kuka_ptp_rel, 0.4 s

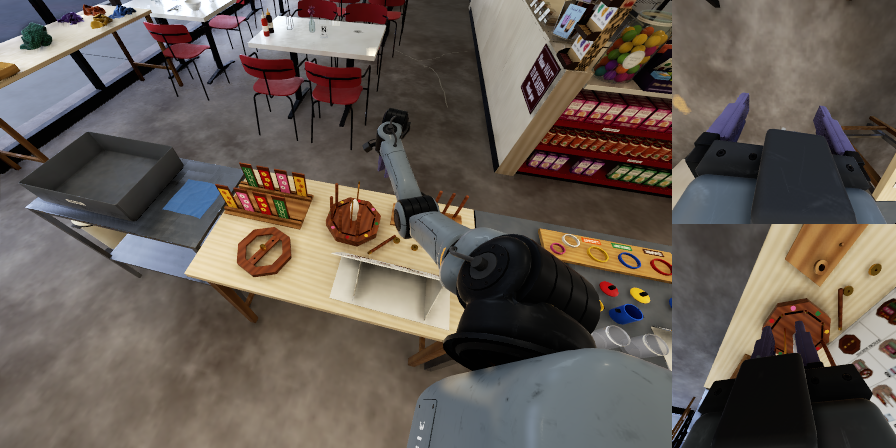R joints 25 40 47 54 29 -101 39, 314 -800 229, 0 0 -100, -80 59 0, 32. L joints -27 16 -20 135 -4 -95 29, 276 168 169, 18 0 -98, 0 -100 0, 94. Torso joints 578. Base. Head -66 55. Camera 189 -66 901, 24 -52 -82, -91 -41 0

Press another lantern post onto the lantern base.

R: PTP_REL {A1 -7.54, A2 1.36, A3 11.58, A4 0.11, A5 -0.06, A6 1.65, A7 -5.43}
